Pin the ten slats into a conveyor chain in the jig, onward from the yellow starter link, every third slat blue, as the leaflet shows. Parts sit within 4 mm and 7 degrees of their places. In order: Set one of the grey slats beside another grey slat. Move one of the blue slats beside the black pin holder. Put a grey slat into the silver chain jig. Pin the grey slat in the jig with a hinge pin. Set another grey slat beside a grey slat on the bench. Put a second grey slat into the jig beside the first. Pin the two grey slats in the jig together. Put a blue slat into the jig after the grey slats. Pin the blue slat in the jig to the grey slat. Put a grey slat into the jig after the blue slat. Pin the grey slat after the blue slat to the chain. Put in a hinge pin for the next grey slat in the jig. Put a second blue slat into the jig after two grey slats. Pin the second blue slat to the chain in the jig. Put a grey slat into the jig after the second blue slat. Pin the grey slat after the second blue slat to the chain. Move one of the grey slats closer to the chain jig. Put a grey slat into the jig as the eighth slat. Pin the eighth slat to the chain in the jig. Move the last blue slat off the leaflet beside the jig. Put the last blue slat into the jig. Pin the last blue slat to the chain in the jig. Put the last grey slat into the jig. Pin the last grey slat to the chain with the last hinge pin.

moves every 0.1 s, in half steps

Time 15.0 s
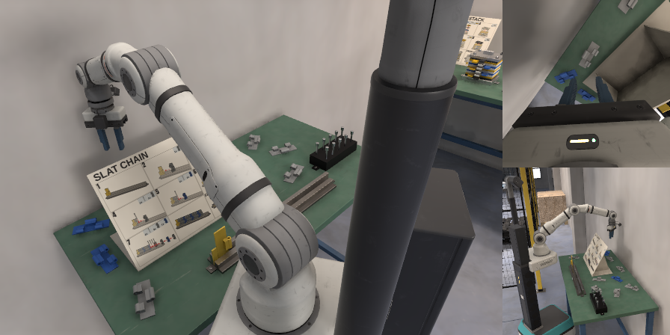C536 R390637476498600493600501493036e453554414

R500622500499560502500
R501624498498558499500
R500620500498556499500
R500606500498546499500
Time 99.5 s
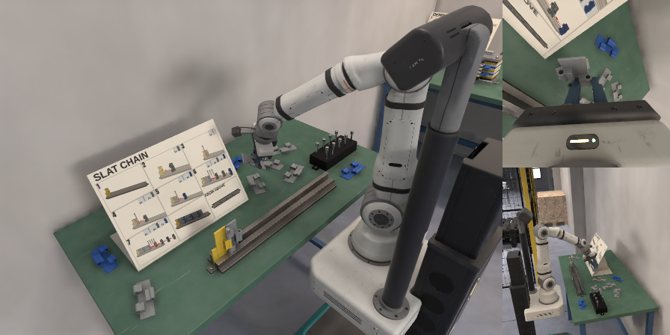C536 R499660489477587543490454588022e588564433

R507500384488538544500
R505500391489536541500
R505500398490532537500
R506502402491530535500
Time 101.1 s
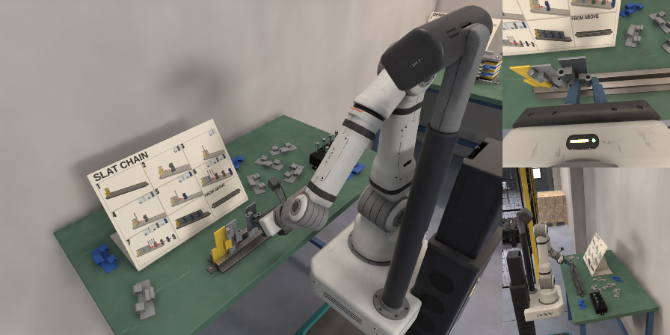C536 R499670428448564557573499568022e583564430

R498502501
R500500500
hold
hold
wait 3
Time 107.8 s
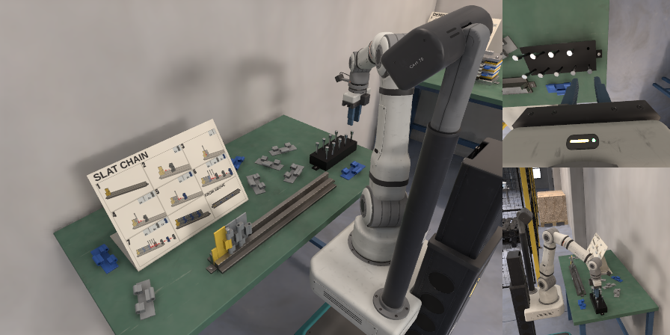C536 R592660545499600499573501568030e589567459

R511524513
R503518503
R500510500
R500504500
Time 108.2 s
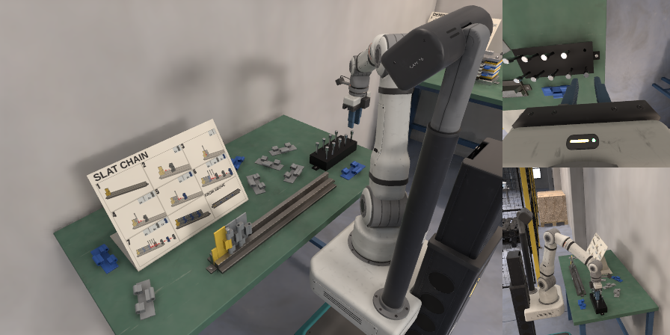C536 R593664546500600500573500568030e590568461

hold
hold
R500500500
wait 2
R501514498
R502526499
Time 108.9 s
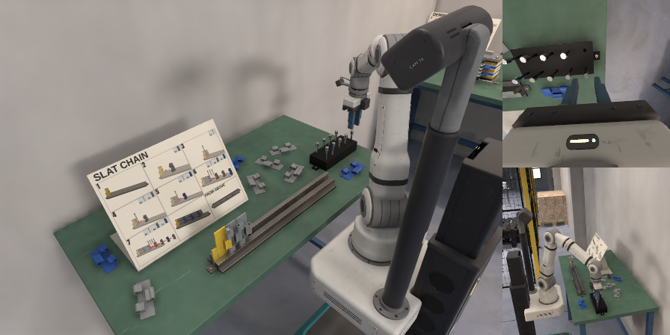C536 R593666546500600500573501568030e590568462

R502532501
R502530501
R500526500
R501518498
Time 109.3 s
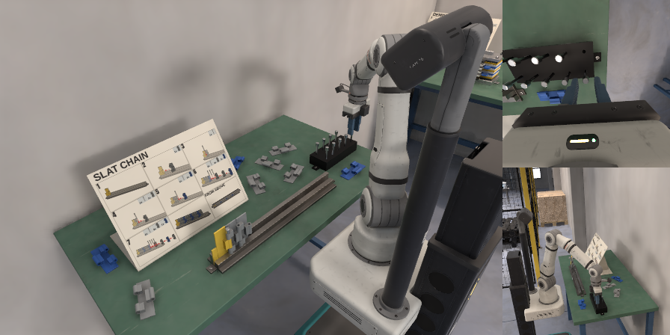C536 R593672546500600500573501568030e590569464

R500510500
hold
R500500500
R500498500500500500470
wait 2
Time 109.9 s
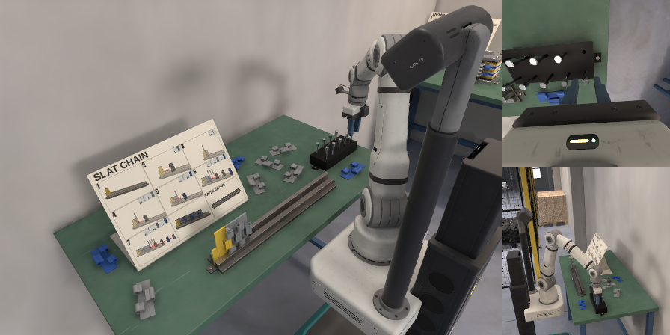C536 R593672546500600500573500568029e590569465

hold
hold
hold
hold
hold
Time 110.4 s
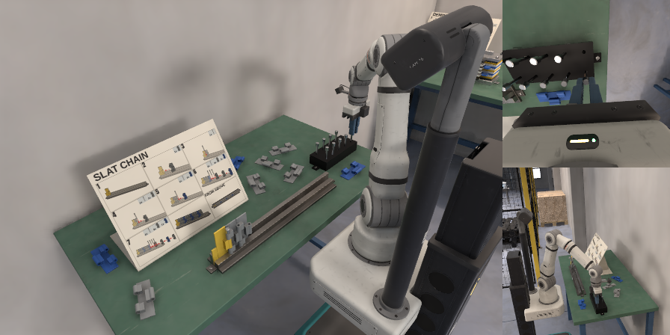C536 R593672546500600500573500568011e590569465

R500480500
R500460500
R500444500
R500436500
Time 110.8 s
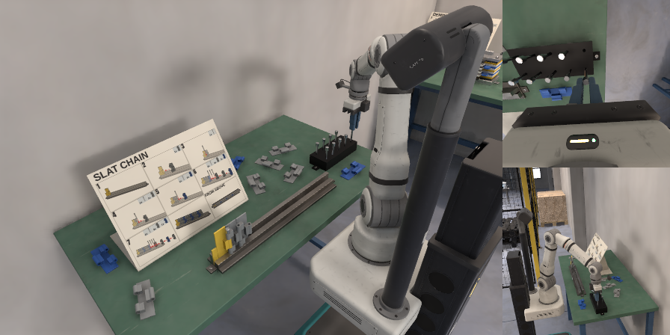C536 R593665546500600500573500568011e590568462

R500424500
R500412500
R500394500
R498378499
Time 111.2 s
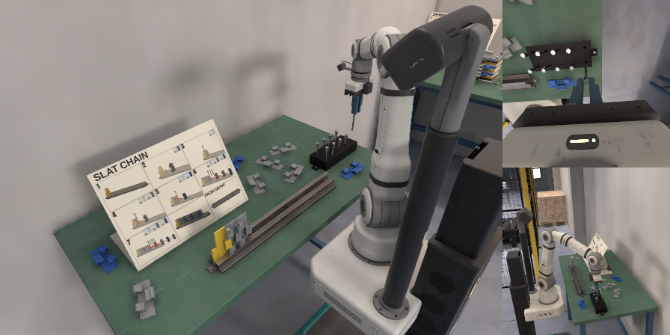C536 R593650546500600500573500568011e589567456

R494374492
R484382481
R459416452
R433452420
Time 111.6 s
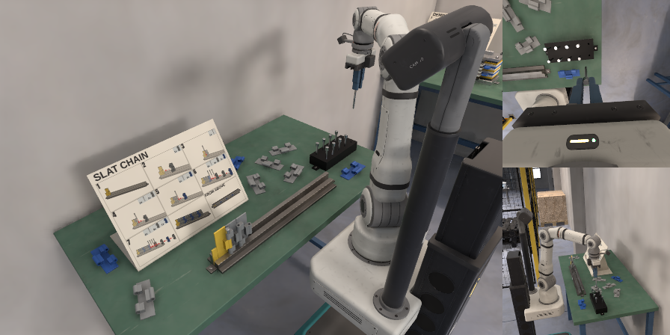C536 R589623542500600500573500568011e588565449

R417474401
R416484398
R416492398
R416494398
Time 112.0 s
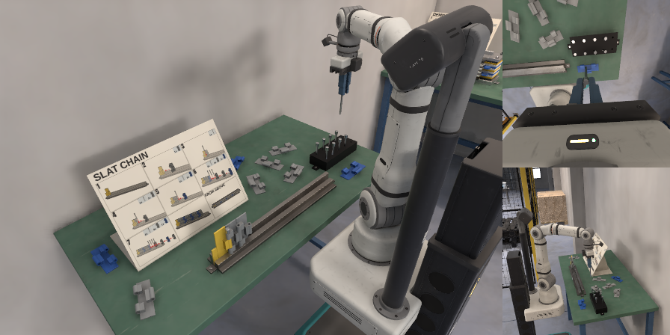C536 R574619523500600500573499568011e589564429

R416496398
R416498398
R414498398
R414498398
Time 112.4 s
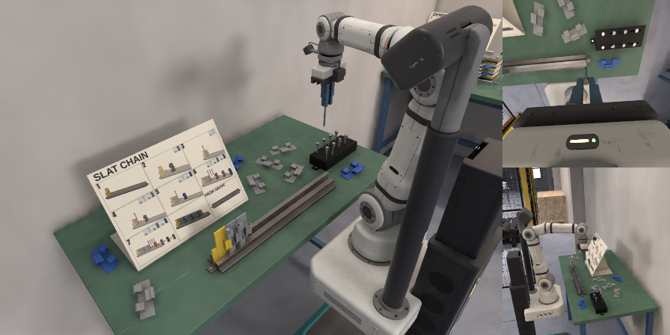C536 R557618501501600501573499568011e597566416

R414500398
R414502398
R414502396
R414504398
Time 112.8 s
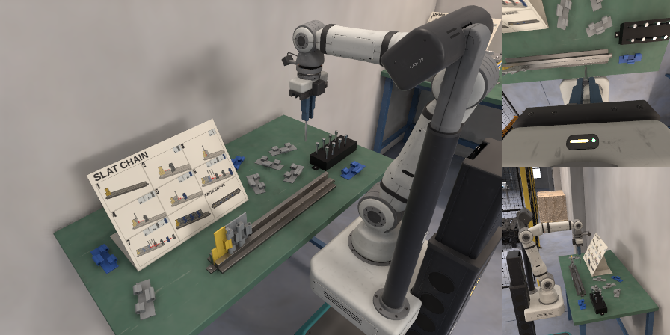C536 R537618477501600501573499568011e607567417

R412504397
R412506397
R412508395
R414510396
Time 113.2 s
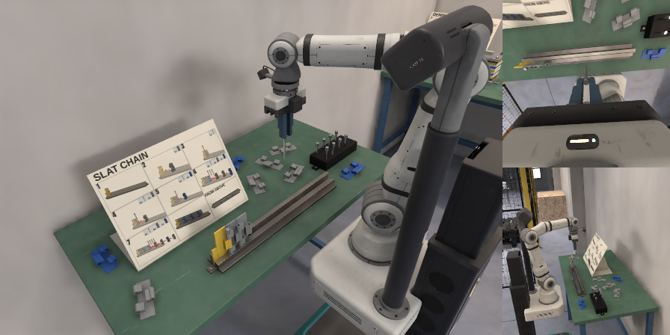C536 R519619455501600501573499568011e607566427

R414514398
R414518398
R413528400
R418538403
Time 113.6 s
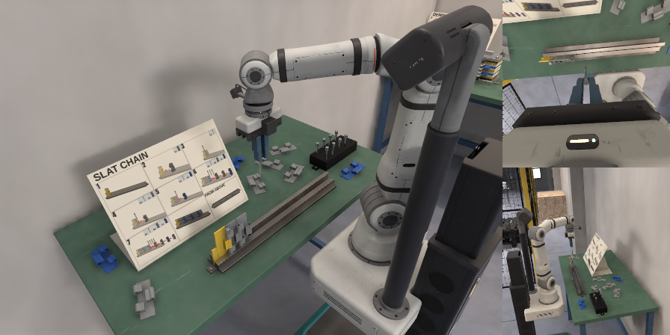C536 R502623433501600501573499568011e594564433

R429554417
R441562434
R459556462
R473544484
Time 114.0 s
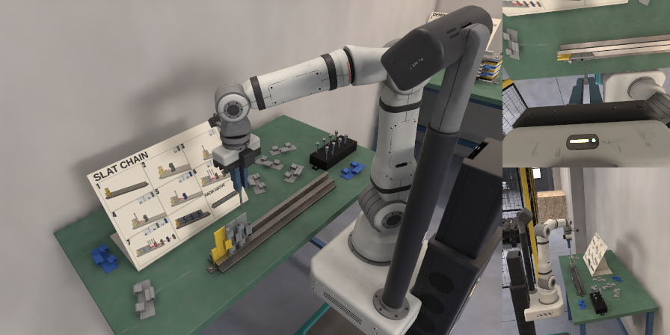C536 R490634420501600501573499568011e581564432

R484532498
R489522503
R495512503
R499504502
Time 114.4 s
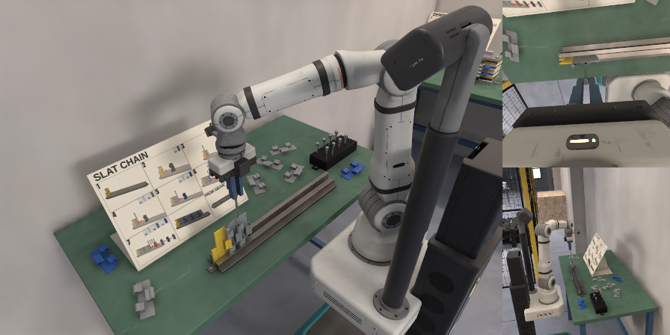C536 R488639420500600500573500568011e578565432

hold
hold
hold
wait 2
R496516501499500498500
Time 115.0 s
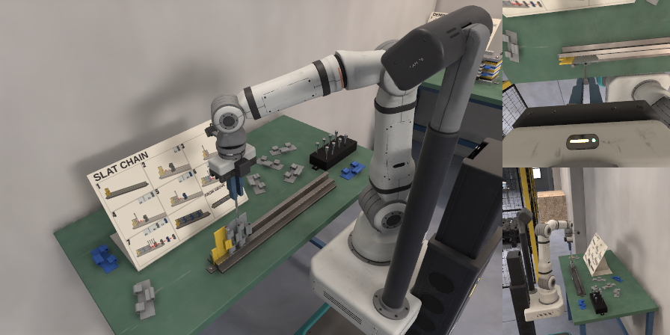C536 R488639420500600500573500568011e578565432

R494532500
R496536501
R500528500
R502522501
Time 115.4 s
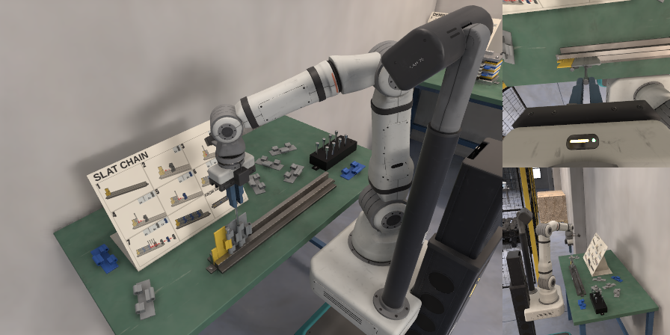C536 R487646420501600499573500568011e575565432

R500522500
R500528500
R502536501
R500542500
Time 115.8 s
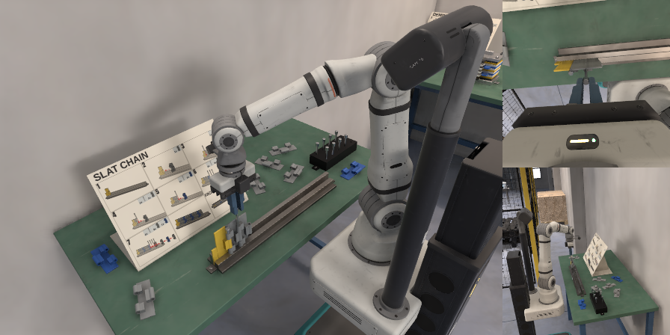C536 R487652420501600499573500568011e574565431

R502546501
R502546501
R502542501
R500534500
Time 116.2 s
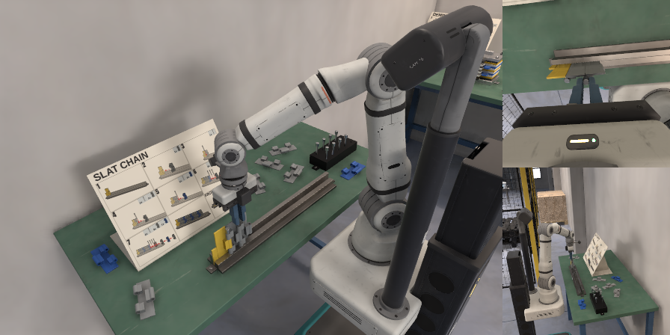C536 R487662420501600499573500568011e571566431

R500524500
R500514500
R500508500
R500504500
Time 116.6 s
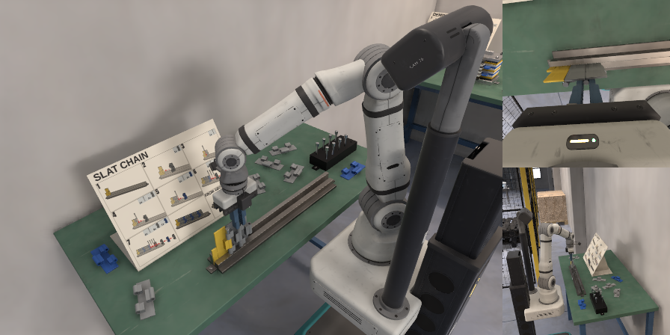C536 R487665420501600499573500568011e569566431

hold
hold
R500502500500500500512
R500500500
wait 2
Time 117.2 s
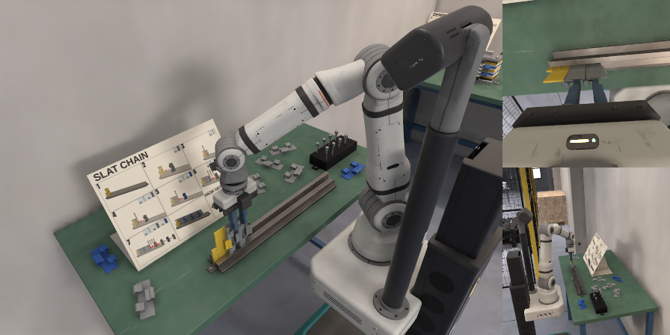C536 R487665420501600500573500568023e569566431

hold
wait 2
R500480500
R500458500
R502436501500492506500
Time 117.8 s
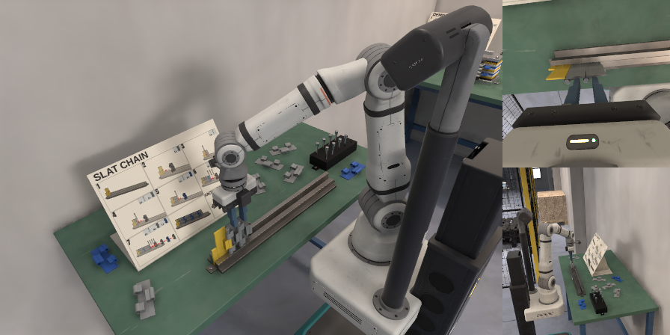C536 R487661420501600499573500568023e571566431

R503422503500482515513
R514404508500468525500
R526394519502456530500
R522408556510456525500
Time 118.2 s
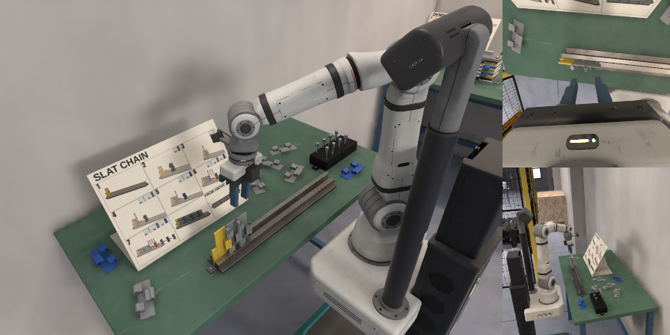C536 R490642422485599498556510582036e589564433

R510434592514464518500
R497462617516468510500
R492476628519468505500
R489488632521466499500
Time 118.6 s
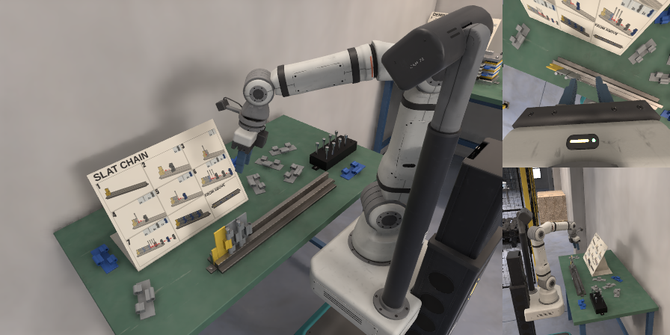C536 R491631444475597503532505595036e597564432

R485496631522462494500
R485500631523460492500
R485504631523456492500
R485510633522454489500
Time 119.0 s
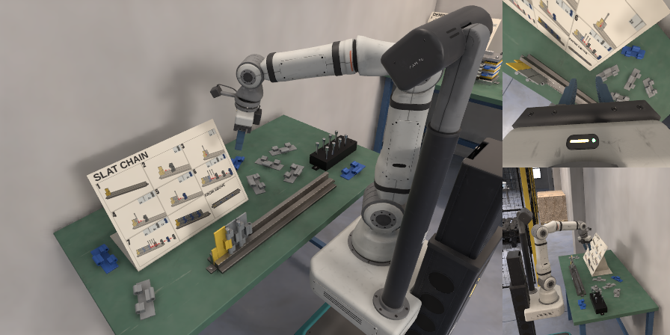C536 R487631471477597511502490599036e587564433

R481516632520452487500
R480526627519450484500
R479534625515448481500
R478546618513446481500
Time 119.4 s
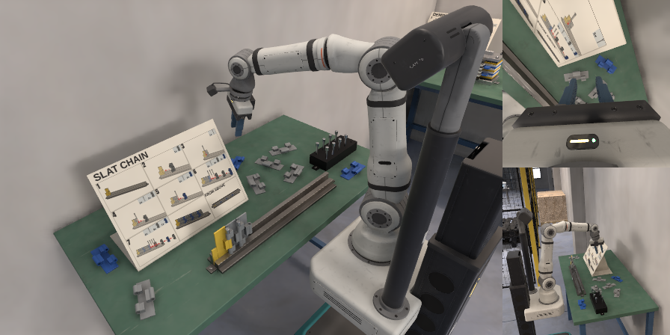C536 R484634495482597515469480593036e573566442

R474560613510446480500
R473576598506444479500
R471592585504442478500
R472604573500444477500
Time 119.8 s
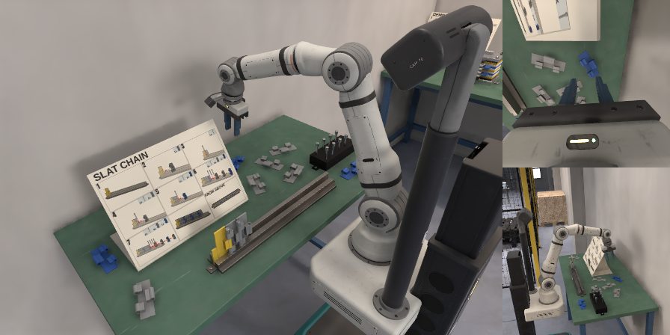C536 R478649519491599514428484567036e556572457

R473606563498448479500
R478598550496456482500
R487584534495464486500
R495562517496476491500
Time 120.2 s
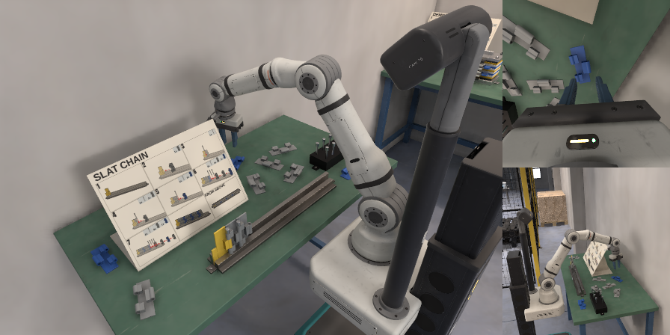C536 R473669530501600509408497540036e542583470

R498546508497486495500
R499528502499494498500
R500518500
R500510500
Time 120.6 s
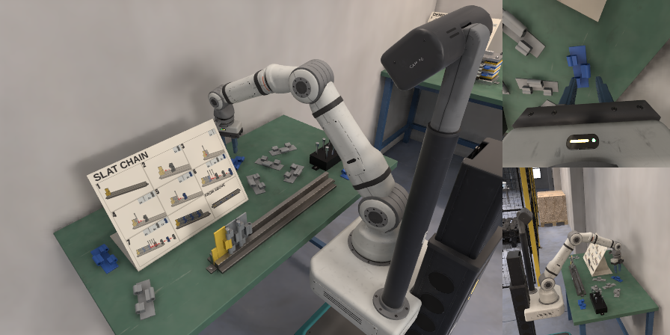C536 R473677531503600508406500534036e539586472

hold
hold
hold
hold
R501518498
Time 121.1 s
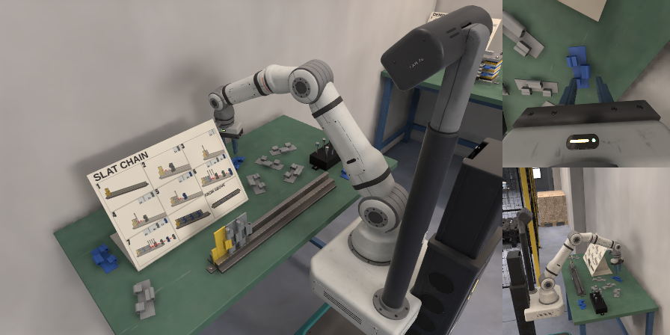C536 R473677531503600508406500534036e539586472

R501534498
R500544500
R501542502
R503538503
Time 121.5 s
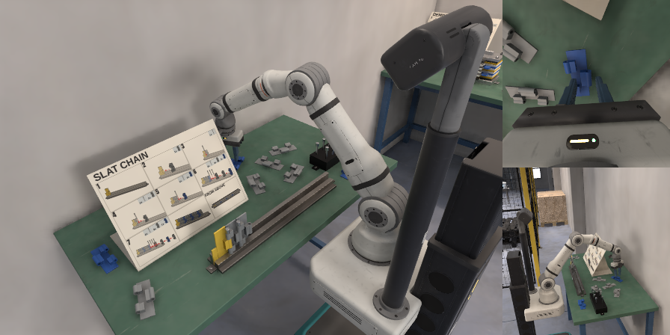C536 R473687531503600508406500534036e537588474

R501532502
R500522500
R500514500
hold
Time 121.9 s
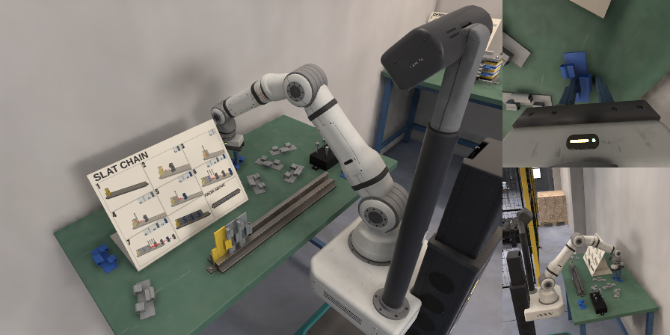C536 R473691531503600508406500534036e536590475

R502502501
R502500501500500500464
hold
hold
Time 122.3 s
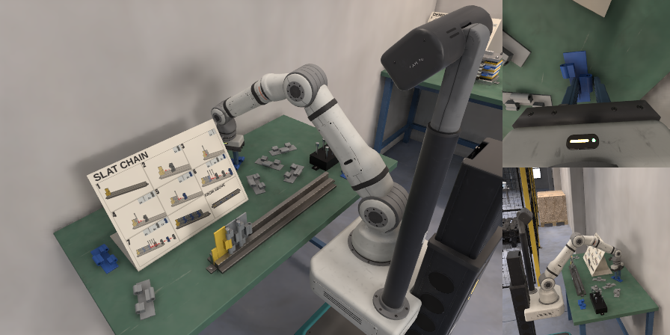C536 R473691531503600508406500534024e536590475

hold
hold
hold
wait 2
R500482500
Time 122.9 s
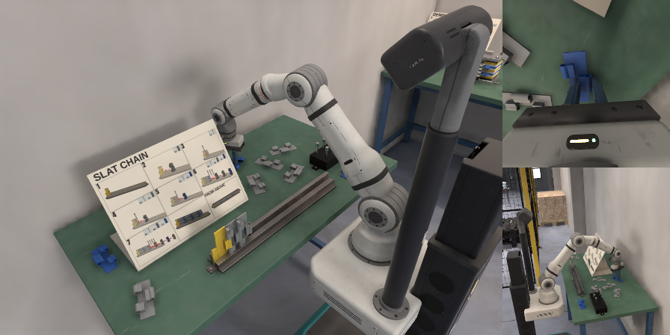C536 R473691531503600508406500534022e536590475

R500460500502500501500
R507440504507508504500
R520432512513520506500
R543434524523534508500
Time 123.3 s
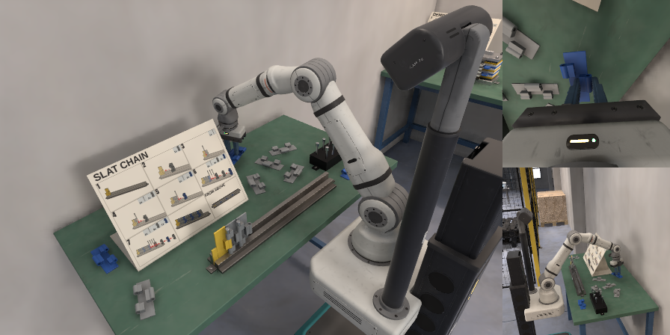C536 R475680532502599513409496540022e541585472

R561442535530546510500
R570448540534550511500
R570452540536552512500
R569456537536552512500
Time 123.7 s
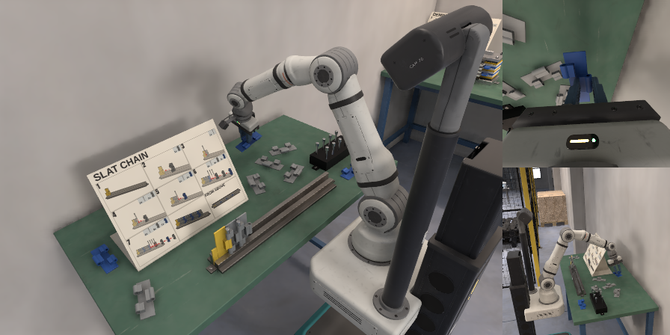C536 R491668541502592538432473569022e552576465

R567458535536552512500
R565458534537552510500
R565460534535552509500
R567460535534552511500
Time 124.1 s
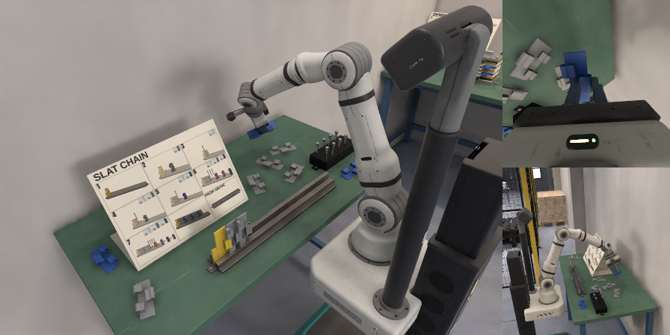C536 R505660549513580558464449579022e559572460

R568460533536552512500
R568460531536552512500
R568460531536552512500
R570458531536552512500
